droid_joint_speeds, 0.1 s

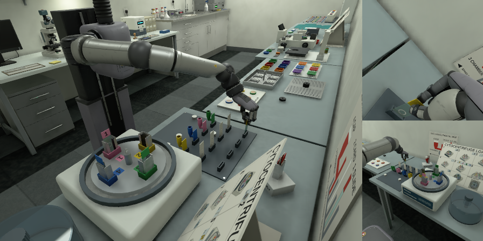R joints 92 -7 61 48 -108 -54 76, 651 96 67, 4 0 -100, 99 -11 4, 0, tips 13 33 104, 14 43 105, 5 36 62, -8 34 55. Torso joints 722. Base. Camera 854 -571 489, -52 67 -52, 81 59 -5

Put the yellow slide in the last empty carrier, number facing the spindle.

[0.02, 0.01, 0.00, 0.03, 0.00, -0.01, 0.00, 1.00, 0.000, 0.000, 0.000, 0.000, 0.000, 0.000, 0.000, 0.000, -0.011, 0.000, 0.000, 0.000, 0.000, 0.000, 0.000, 0.00]
